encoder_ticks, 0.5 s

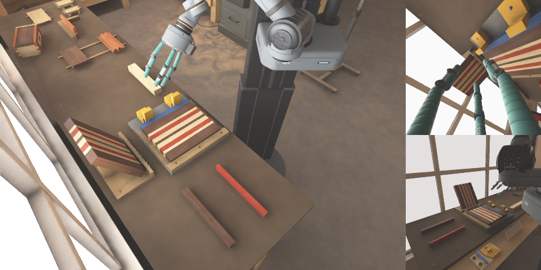R joints 22 102 42 115 -87 -53 -38, 160 -492 209, 49 -51 -70, -40 58 -71, 68. Torso joints 932. Base. Camera 946 -311 863, -62 0 -78, 0 100 0
2298,3212,2531,3361,1064,1448,1615,68,932,0,0,2048

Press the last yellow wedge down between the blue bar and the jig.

2325,3227,2485,3386,1011,1421,1647,100,932,0,0,2048
